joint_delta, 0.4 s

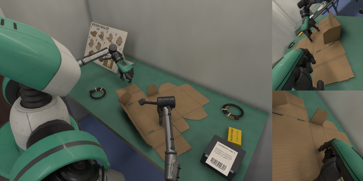R joints 56 29 -50 103 48 -71 8, 537 -14 15, 2 1 -100, 69 72 2, 65, tips 17 -10 123, 15 97 126, 6 44 74, -10 40 66, -21 39 60. L joints 52 57 -31 80 110 -87 -74, 520 301 53, 1 -19 -98, -9 98 -19, 30, tips 16 -16 107, 16 -78 108, 6 -44 74, -10 -40 66, -22 -39 59. Torso joints 186. Base. Camera 116 -442 668, 42 65 -63, 82 -57 -5

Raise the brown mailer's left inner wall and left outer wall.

R498494491486497499497497t502502500i502497501m500500500r500500500l500500500 L496496498486496499486500t500500499i500500500m500500500r500500500l501500500 B500500500
